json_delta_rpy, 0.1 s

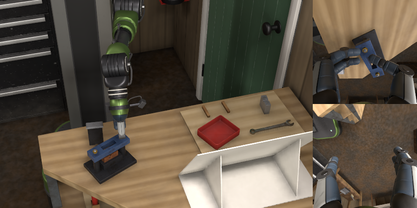R 661 -198 184, 0 0 -100, 100 0 0, 126, tips 0 -75 146, 12 74 147, -12 74 147. L 542 240 122, -1 -1 -100, 97 23 -1, 16, tips 0 16 128, 12 -17 130, -12 -17 129. Base. Camera 1667 448 1285, -74 -6 -67, -8 100 0

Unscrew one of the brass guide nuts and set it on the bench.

{"left": {"thumb": {"thumb_x": 0.0, "thumb_y": 3.9, "thumb_z": 2.8}, "index": {"index_x": 0.0, "index_y": -2.4, "index_z": 1.5}, "middle": {"middle_x": 0.0, "middle_y": -2.5, "middle_z": 1.6}}}
